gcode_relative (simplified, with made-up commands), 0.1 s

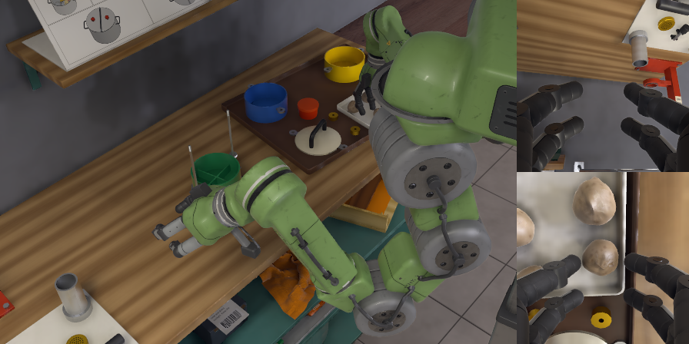R 403 -408 43, 0 0 -100, -94 34 0, 38, tips 18 -27 147, 18 27 147, -18 27 147, -18 -27 147. L 420 321 277, 75 1 -67, -2 100 0, 35, tips 18 26 147, 18 -26 146, -18 -26 146, -18 26 146. Base. Camera -103 784 997, 45 -59 -67, -83 -56 -6

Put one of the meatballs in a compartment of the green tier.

T1 G91 G1 X0.0 Y0.0 Z0.0 A0.0 B0.0 C0.0 S36.7
T1 M100 (thumb) 0.0 2.0 0.0
T1 M100 (index) 0.0 -1.6 0.0
T1 M100 (middle) 0.0 -1.6 0.0
T1 M100 (ring) 0.0 1.7 0.0
T2 G91 G1 X0.0 Y0.0 Z0.0 A0.0 B0.0 C0.0 S36.0
